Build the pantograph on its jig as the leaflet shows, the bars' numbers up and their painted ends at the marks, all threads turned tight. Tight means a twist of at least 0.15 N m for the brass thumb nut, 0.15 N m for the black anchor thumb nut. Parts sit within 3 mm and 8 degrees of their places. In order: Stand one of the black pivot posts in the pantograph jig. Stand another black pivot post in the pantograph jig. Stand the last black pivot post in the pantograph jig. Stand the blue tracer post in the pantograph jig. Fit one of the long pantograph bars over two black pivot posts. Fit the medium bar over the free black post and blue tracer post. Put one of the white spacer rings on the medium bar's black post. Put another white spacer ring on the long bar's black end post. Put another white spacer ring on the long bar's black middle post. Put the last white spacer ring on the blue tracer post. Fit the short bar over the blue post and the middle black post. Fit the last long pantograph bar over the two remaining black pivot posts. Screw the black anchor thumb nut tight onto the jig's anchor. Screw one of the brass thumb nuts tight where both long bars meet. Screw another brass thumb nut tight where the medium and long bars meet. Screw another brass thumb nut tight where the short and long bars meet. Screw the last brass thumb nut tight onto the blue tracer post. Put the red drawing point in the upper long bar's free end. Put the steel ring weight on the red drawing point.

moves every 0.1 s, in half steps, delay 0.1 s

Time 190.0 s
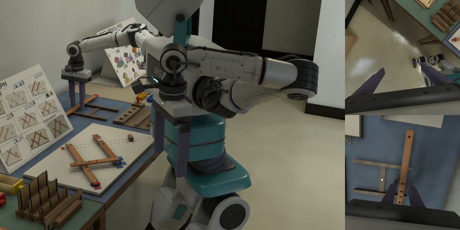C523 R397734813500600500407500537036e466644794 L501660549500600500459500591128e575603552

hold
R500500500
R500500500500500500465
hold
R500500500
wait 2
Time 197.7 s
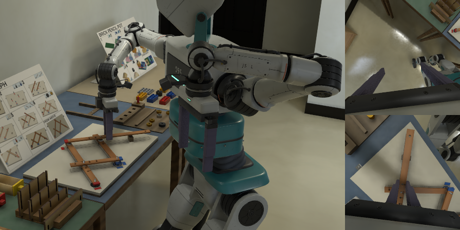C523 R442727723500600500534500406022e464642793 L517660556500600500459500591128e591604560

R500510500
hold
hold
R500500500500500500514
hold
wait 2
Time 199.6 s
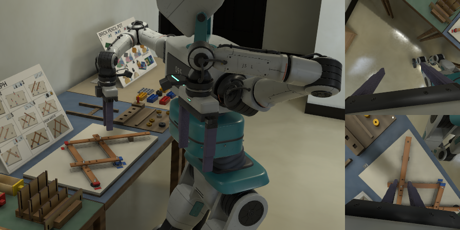C523 R442715723500600500535500406036e466641794 L517660556500600500459500591128e591604560

R500492500
hold
R500500500
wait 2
B492500498
B478500496
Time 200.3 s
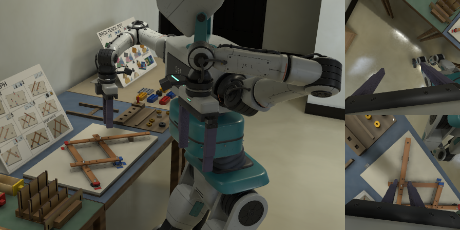C523 R442714723500600500535500406036e466641794 L517660556500600500459500591128e591604560

B462500493
B451500491
B444501490
B444501489
B449501490
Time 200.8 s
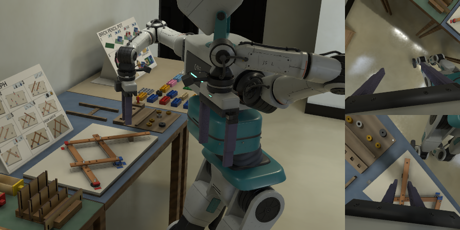C523 R466714735501600500532500405036e495641807 L535660566500600500462500592128e612604569

B458500492
B471500495
B487500497
hold
hold
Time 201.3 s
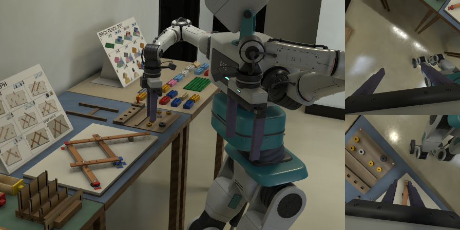C523 R483714744500600500529500404036e510641814 L549659573499600500464500593128e623604573

hold
hold
hold
hold
R504500509500500500507
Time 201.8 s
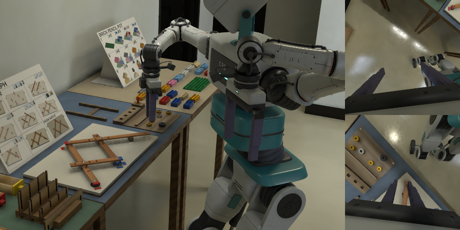C523 R482714744500600500529500404036e509641813 L547660573500600500464500593128e622604572

R510500522500502500500
R516502541
R521502561500504500500
R530502579500504500500
R535504590500504500500
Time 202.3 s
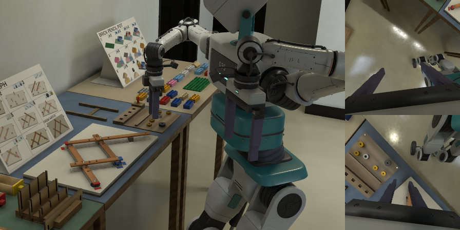C523 R485714752500600500528500404043e521641818 L548660573500600500464500593128e622604573

R533514583502504500500e614502513
R527528568502504500500e589504503
R515538544e549498500
R508542523502502500500
R504534509
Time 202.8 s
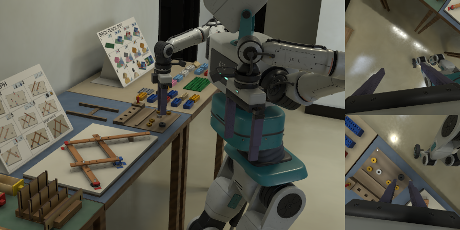C523 R493720772500600499525499403043e548641822 L548660573500600500464500593128e622604573

R501522504
hold
hold
hold
hold
hold
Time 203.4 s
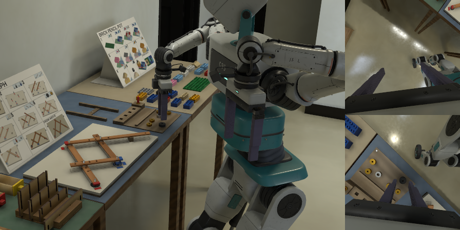C523 R493725773500600500524500403043e547640822 L548660573500600500464500593128e622604573

hold
R500510498
R501522498
R502534500
R500540500
R500534500e488504503
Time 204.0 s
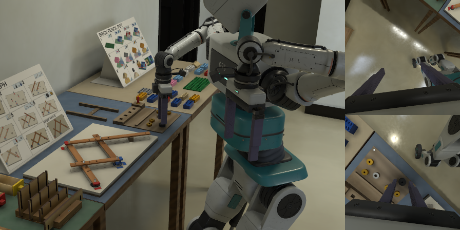C523 R493730773500600500524500403043e545640822 L548660573500600500464500593128e622604573

R500520500
R500508500
hold
R500500500
R500500500498500500460
R500500500498500500460
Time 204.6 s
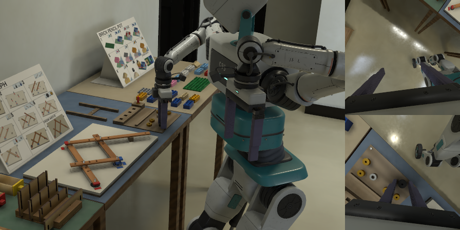C523 R493734773500600500524500403043e543640822 L548660573500600500464500593128e622604573

R500500500500500500460
hold
R500500500500500500470
hold
hold
hold
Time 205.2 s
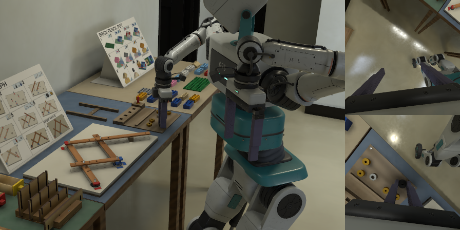C523 R493734773500600500524500403028e544640822 L548660573500600500464500593128e622604573

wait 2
R500488500
R500472500
R497450495
R491434482500498500500e500508500
R484438459500494500500e463512499
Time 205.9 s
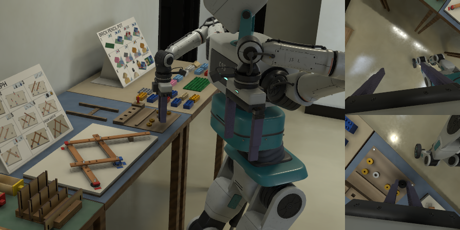C523 R493726772500600500524500403028e546640822 L548660573500600500464500593128e622604573

R474450436502492500500e419508497
R464472414502488500500e375504486
R456490398500486500500
R454498390498486499500
R454500388498486500500
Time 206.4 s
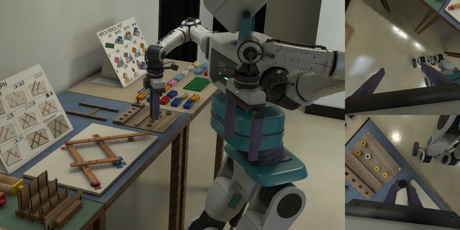C523 R484717750500600501534501406028e521641818 L548660573500600500464500593128e622604573

R456500389498486500500
R456500389498486500500
R454500390498486500500
R454500390498486500500e410494401
R454498390499486502500e425494397
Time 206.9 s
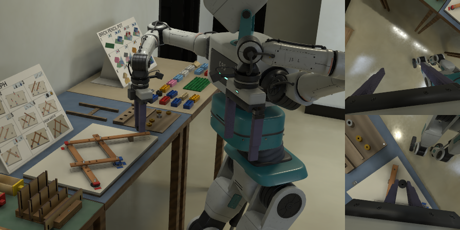C523 R471717720501600501546500411028e486641796 L548660573500600500464500593128e622603573

R454498390499486502500e437498396
R454500390498486500500e449500395
R454500390498486500500e460500395
R454500390499484502500e468502395
R452500390499484502500e478504392
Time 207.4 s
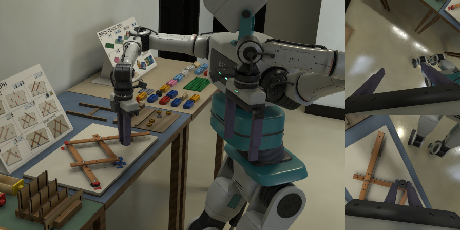C523 R459717690501600501557500418028e469640766 L548660573500600500464500593128e622603573

R452500390499486502500e489504389
R452500390497486503500e496504390
R453500392497486503500
R454500396499486502500
R458502405499488502500
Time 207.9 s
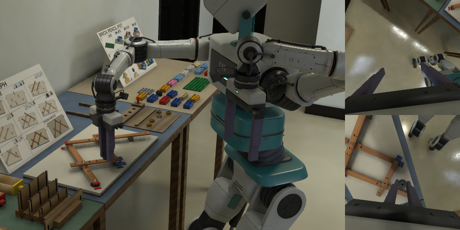C523 R447717659501600501567500426028e467642734 L548660573500600500464500593128e622604573

R464506420499490502500
R473522447499492502500
R482534469
R488532486499498502500
R495524495499498502500
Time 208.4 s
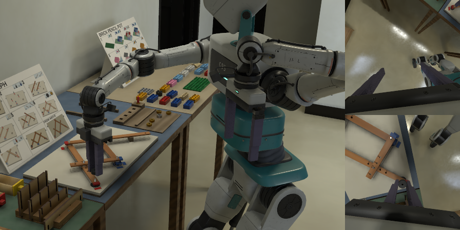C523 R441722643501600500572499431027e474646710 L548660573500600500464500593128e622604573

R496512501
hold
hold
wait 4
R502502500
hold
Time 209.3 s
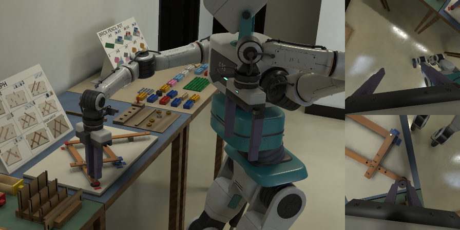C523 R440725643500600500573500431027e475648709 L548660573500600500464500593128e622604573

R502502500
R502504500
R500506500
R500508500
R500508500
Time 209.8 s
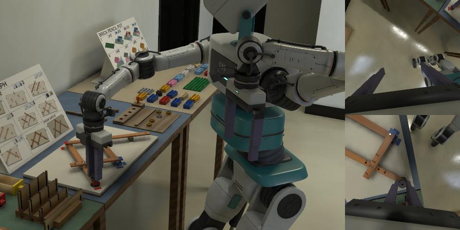C523 R440726643500600500573500431027e475649709 L548660573500600500464500593128e622604573

R500510500
hold
hold
R498504500500548500500e500496502
R498504500500594500500
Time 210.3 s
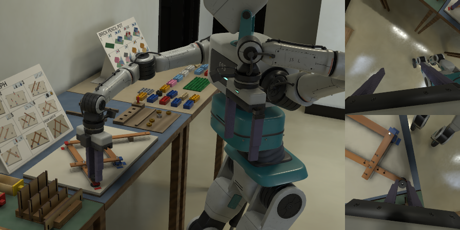C523 R441727643500600500570500428027e475649709 L548660573500600500464500593128e622604573

R498504500500612500500
R498504500500614500500
R498504500500614500500e500496498
R499504502500614500500
R499504502500614500500
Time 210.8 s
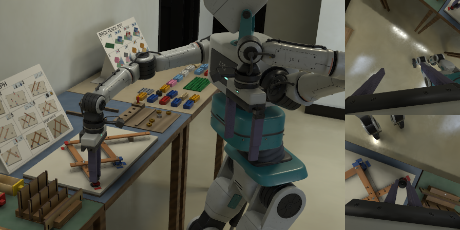C523 R441727643500600500473500404027e475649709 L548659573500600500464500593128e622604573

R499504502502614500500
R498504500502614500500
R499502502500612500500e498496500
R499502502500612500500
R499502502500614500500
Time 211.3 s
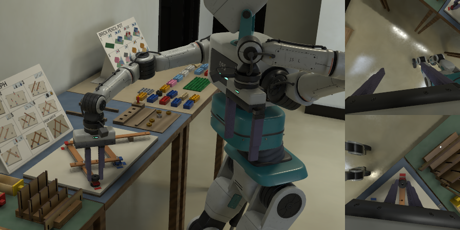C523 R441727643500600500403500476027e475649709 L548660573500600500464500593128e622604572

R500502502500614500500
R500502502500612500500e499498494
R500502502500612500500
R500502502500612498500
R500502502500612498500e499498496
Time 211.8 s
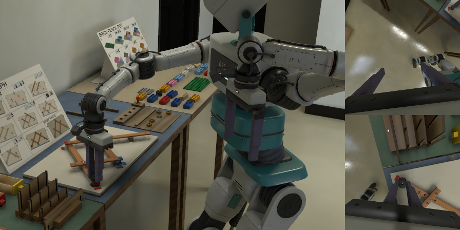C523 R440727643499600500433500574027e475648709 L548660573500600500464500593128e622603572

R500502502500614500500
R500502502500614500500
R500502502500612498500
R500502502500612498500e500498500
R500502500500612500500
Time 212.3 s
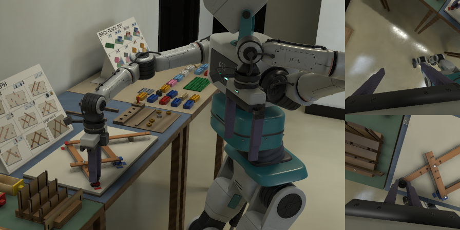C523 R440727643500600500542500591027e475648709 L548660573500600500464500593128e622604573

R500502500500612500500
R500502500500612500500
R500502502500612500500e498496500
R500502502500608500510
R500502500500580500500
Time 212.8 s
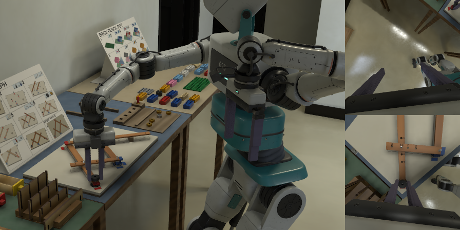C523 R441727643500600500598500519027e475648709 L548660573500600500464500593128e622604572

R500502500500546500500
R500502500500520500500
R500502500500506500500
hold
hold
hold
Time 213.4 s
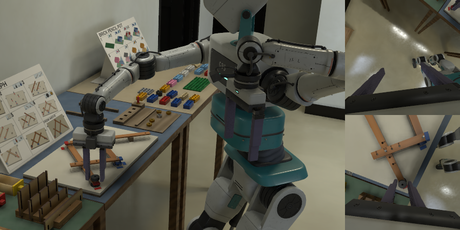C523 R441727643500600500599500488037e475648709 L548660573500600500464500593128e622604573

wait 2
R498500500500452500500
R498500500500406500500
R500500500500388500500e500496500
R500498500500386500500
R500498500500386500500
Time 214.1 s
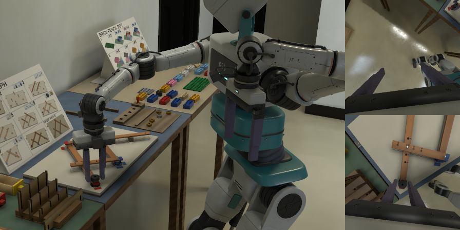C523 R440727643500600500585500552037e475648709 L548659573500600500464500593128e622604573

R502502501500388500500
R500500500500388500500e500498500
R500500500500386500500
R500498498500386500500
R500500500500388500500
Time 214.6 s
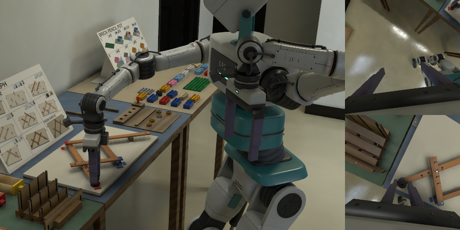C523 R441727643500600500495500600037e475648709 L548660573500600500464500593128e622603572

R500500500500388500500e500496498
R500500502500386500500
R500498500500386500500
R500500500500388500500
R500502500500388502500e500496498
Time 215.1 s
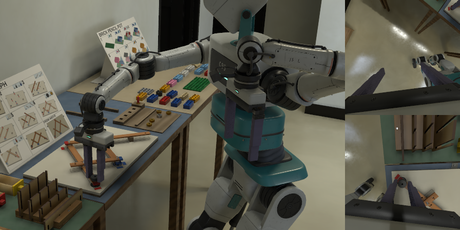C523 R440727643501600500410501544037e475649709 L548659573500600500464500593128e622604573

R500500500500386502500
R500498500500386500500
R500500500500386500500
R500500498500386500500
R500500500500388500500e500496500
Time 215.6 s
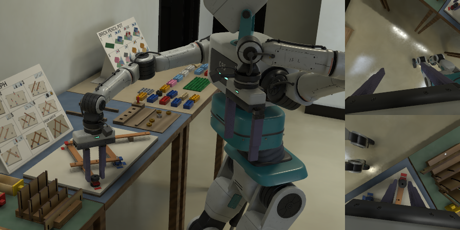C523 R440727643500600500419500442037e475649709 L548660573500600500464500593128e622604572

R500500500500388500500
R498500500500386500500
R500500500500386500500
R500500500500388500500e501496504
R500500500500388500500
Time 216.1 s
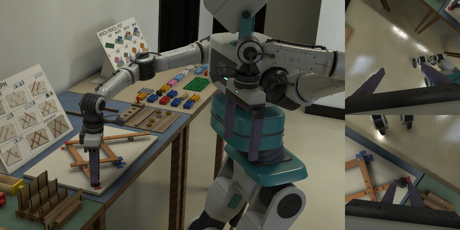C523 R441727643500600500512500401037e475649709 L548660573500600500464500593128e622604573

R500500500500392500463
R500500500500420500500
R500500500500454500500
R500500500500480500500
R500500500500494500500
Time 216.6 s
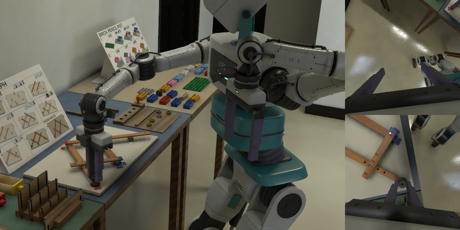C523 R441727643500600500575500434028e475649709 L548660573500600500464500593128e622604572

hold
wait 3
R500500500500548500500e500494500
R500500502500596500500
R500500502500612500500
R500500500500612500500e500498500
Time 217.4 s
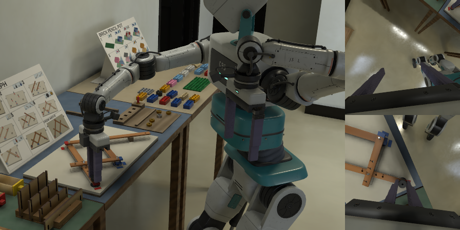C523 R441727643500600500548500412028e475649709 L548660573500600500464500593128e622604572

R500500500500614500500
R500500500500614500500
R500500500500612500500
R500500502500612500500e498498500
R500500502500614500500
